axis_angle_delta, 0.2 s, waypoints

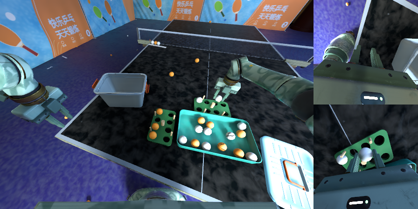R 622 -385 829, 0 1 -100, -44 -90 0, 38. L 380 348 959, 0 0 -100, 97 -22 0, 30. Base. Head 0 50. Camera 173 0 1299, 64 0 -77, 0 -100 0

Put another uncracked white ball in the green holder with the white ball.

right position: 0.2 -0.2 -3.0; rotation: -0.63 -0.77 0.10 0.6; gripper: 3.7
left position: -0.1 0.0 0.1; rotation: -0.59 -0.60 0.53 0.1
base: 0.0 0.0 0.1
